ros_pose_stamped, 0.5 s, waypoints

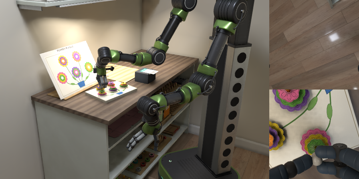R 621 -225 869, 0 0 -100, -13 99 0, 3, tips 0 -10 129, 12 10 130, -12 10 130. L 566 327 765, 32 -11 -94, -95 -7 -31, 126, tips 0 75 145, 12 -74 147, -12 -74 147. Base. Camera 1011 1373 1538, -33 -86 -39, -94 35 1
right_pose: {position: {x: 0.6208, y: -0.2249, z: 0.8691}, orientation: {x: 0.067, y: -0.998, z: -0.002, w: 0.002}}
right_gripper: {position: 0.0030}
right_thumb: {thumb_x: 0.0000, thumb_y: -0.0101, thumb_z: 0.1286}
right_index: {index_x: 0.0115, index_y: 0.0099, index_z: 0.1301}
right_middle: {middle_x: -0.0115, middle_y: 0.0102, middle_z: 0.1300}
left_pose: {position: {x: 0.5656, y: 0.3265, z: 0.7649}, orientation: {x: -0.716, y: 0.677, z: -0.157, w: 0.071}}
left_gripper: {position: 0.1261}
left_thumb: {thumb_x: 0.0000, thumb_y: 0.0752, thumb_z: 0.1454}
left_index: {index_x: 0.0115, index_y: -0.0741, index_z: 0.1465}
left_middle: {middle_x: -0.0115, middle_y: -0.0741, middle_z: 0.1465}
base: {forward: 0.0000, left: 0.0000, turn_left: 0.000}

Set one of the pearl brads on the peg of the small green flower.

right_pose: {position: {x: 0.6208, y: -0.2251, z: 0.8486}, orientation: {x: 0.067, y: -0.998, z: -0.007, w: 0.003}}
right_gripper: {position: 0.0000}
right_thumb: {thumb_x: 0.0000, thumb_y: -0.0071, thumb_z: 0.1262}
right_index: {index_x: 0.0115, index_y: 0.0072, index_z: 0.1282}
right_middle: {middle_x: -0.0115, middle_y: 0.0073, middle_z: 0.1282}
left_pose: {position: {x: 0.5656, y: 0.3264, z: 0.7649}, orientation: {x: -0.716, y: 0.677, z: -0.156, w: 0.071}}
base: {forward: -0.0001, left: 0.0000, turn_left: 0.000}
